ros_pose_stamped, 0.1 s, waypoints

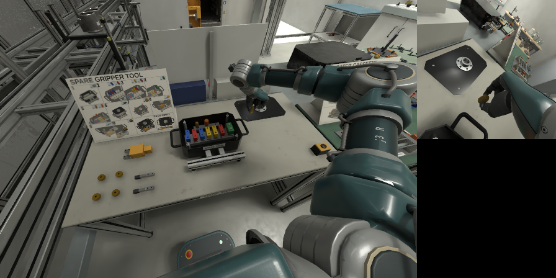R 567 -378 987, 1 0 -100, 10 -100 0, 4, tips 15 34 124, 15 61 125, 7 45 63, -10 43 56, -22 42 51. Base. Head -17 52. Camera 126 -27 1423, 59 -18 -79, -29 -96 0
pose: {position: {x: 0.5670, y: -0.3779, z: 0.9871}, orientation: {x: 0.999, y: 0.049, z: 0.004, w: 0.002}}
gripper: {position: 0.0037}
thumb: {thumb_x: 0.0152, thumb_y: 0.0340, thumb_z: 0.1243}
index: {index_x: 0.0154, index_y: 0.0610, index_z: 0.1254}
middle: {middle_x: 0.0066, middle_y: 0.0446, middle_z: 0.0631}
ring: {ring_x: -0.0101, ring_y: 0.0433, ring_z: 0.0557}
little: {little_x: -0.0218, little_y: 0.0416, little_z: 0.0510}
base: {forward: 0.0000, left: 0.0000, turn_left: 0.000}
head: {pan: -0.295, tilt: 0.908}

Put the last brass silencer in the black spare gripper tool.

pose: {position: {x: 0.5960, y: -0.2822, z: 0.9871}, orientation: {x: 0.999, y: 0.052, z: 0.007, w: 0.000}}
gripper: {position: 0.0000}
thumb: {thumb_x: 0.0168, thumb_y: 0.0526, thumb_z: 0.1180}
index: {index_x: 0.0183, index_y: 0.0438, index_z: 0.1187}
middle: {middle_x: 0.0066, middle_y: 0.0446, middle_z: 0.0630}
ring: {ring_x: -0.0104, ring_y: 0.0428, ring_z: 0.0558}
little: {little_x: -0.0212, little_y: 0.0412, little_z: 0.0514}
base: {forward: 0.0001, left: 0.0001, turn_left: 0.001}
